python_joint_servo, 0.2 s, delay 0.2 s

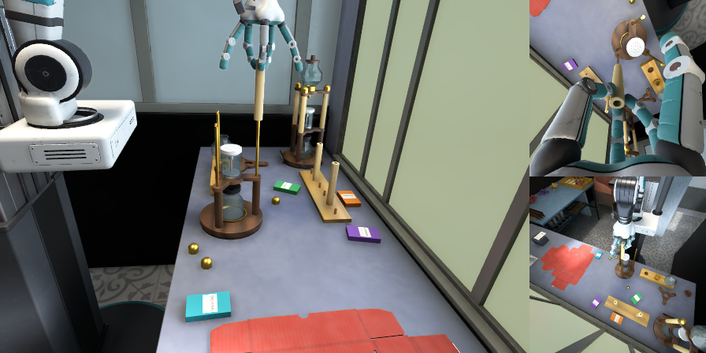R joints -5 1 107 0 72 -81, 501 39 455, 0 0 -100, 7 100 0, 18, tips 0 -18 146, 90 -29 145, 9 14 146, -10 13 146, -89 -29 145. Torso joints 732. Base. Camera 349 -737 531, 20 88 -43, 98 -20 4
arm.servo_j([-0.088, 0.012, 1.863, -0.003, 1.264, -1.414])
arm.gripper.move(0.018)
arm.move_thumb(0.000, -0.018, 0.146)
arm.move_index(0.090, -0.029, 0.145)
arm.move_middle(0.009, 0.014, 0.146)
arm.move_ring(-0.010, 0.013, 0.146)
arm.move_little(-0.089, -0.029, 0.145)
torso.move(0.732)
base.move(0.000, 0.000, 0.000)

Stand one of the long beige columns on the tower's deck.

arm.servo_j([-0.087, 0.043, 1.934, -0.003, 1.162, -1.414])
arm.gripper.move(0.003)
arm.move_thumb(0.000, -0.011, 0.142)
arm.move_index(0.089, -0.029, 0.145)
arm.move_middle(0.006, 0.008, 0.143)
arm.move_ring(-0.004, 0.008, 0.142)
